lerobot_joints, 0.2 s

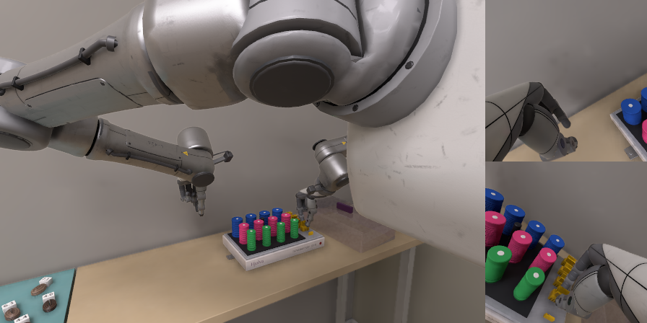R joints 59 52 -81 112 -156 69 -90, 562 -167 75, 6 -1 -100, 100 -3 6, 0, tips 17 39 134, 18 62 135, 7 49 68, -11 46 60. L joints 64 60 -90 120 28 -62 100, 621 179 166, -1 -9 -100, -100 -4 1, 7, tips 16 -34 134, 17 -68 135, 7 -47 80, -11 -43 71. Torso joints 826. Base. Camera -109 379 466, 88 -42 -21, -43 -90 -2
{"right_j1.pos": 58.6, "right_j2.pos": 52.4, "right_j3.pos": -81.4, "right_j4.pos": 112.3, "right_j5.pos": -155.7, "right_j6.pos": 69.2, "right_j7.pos": -89.8, "right_grip.pos": 0, "right_thumb_x.pos": 16.6, "right_thumb_y.pos": 39.0, "right_thumb_z.pos": 134.2, "right_index_x.pos": 17.8, "right_index_y.pos": 62.4, "right_index_z.pos": 135.2, "right_middle_x.pos": 7.2, "right_middle_y.pos": 48.5, "right_middle_z.pos": 67.6, "right_ring_x.pos": -10.9, "right_ring_y.pos": 46.2, "right_ring_z.pos": 59.8, "left_j1.pos": 64.3, "left_j2.pos": 60.0, "left_j3.pos": -90.3, "left_j4.pos": 119.6, "left_j5.pos": 27.8, "left_j6.pos": -61.5, "left_j7.pos": 99.6, "left_grip.pos": 7, "left_thumb_x.pos": 15.8, "left_thumb_y.pos": -33.7, "left_thumb_z.pos": 133.8, "left_index_x.pos": 17.0, "left_index_y.pos": -67.5, "left_index_z.pos": 134.9, "left_middle_x.pos": 7.1, "left_middle_y.pos": -46.7, "left_middle_z.pos": 80.1, "left_ring_x.pos": -10.6, "left_ring_y.pos": -43.2, "left_ring_z.pos": 71.3, "t1.pos": 825.8, "forward.pos": 0.0, "left.pos": 0.0, "turn_left.pos": 0.0}

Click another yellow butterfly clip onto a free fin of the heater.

{"right_j1.pos": 58.1, "right_j2.pos": 51.9, "right_j3.pos": -81.6, "right_j4.pos": 111.6, "right_j5.pos": -156.5, "right_j6.pos": 68.8, "right_j7.pos": -89.6, "right_grip.pos": 0, "right_thumb_x.pos": 18.6, "right_thumb_y.pos": 57.0, "right_thumb_z.pos": 127.2, "right_index_x.pos": 19.8, "right_index_y.pos": 44.4, "right_index_z.pos": 128.2, "right_middle_x.pos": 7.2, "right_middle_y.pos": 48.5, "right_middle_z.pos": 68.6, "right_ring_x.pos": -10.9, "right_ring_y.pos": 46.2, "right_ring_z.pos": 60.8, "left_j1.pos": 64.3, "left_j2.pos": 60.0, "left_j3.pos": -90.3, "left_j4.pos": 119.5, "left_j5.pos": 27.8, "left_j6.pos": -61.5, "left_j7.pos": 99.6, "left_grip.pos": 7, "left_thumb_x.pos": 16.1, "left_thumb_y.pos": -33.6, "left_thumb_z.pos": 133.8, "left_index_x.pos": 16.9, "left_index_y.pos": -67.3, "left_index_z.pos": 134.9, "left_middle_x.pos": 7.0, "left_middle_y.pos": -46.7, "left_middle_z.pos": 80.2, "left_ring_x.pos": -10.6, "left_ring_y.pos": -43.2, "left_ring_z.pos": 71.4, "t1.pos": 825.7, "forward.pos": 0.0, "left.pos": 0.1, "turn_left.pos": 0.0}
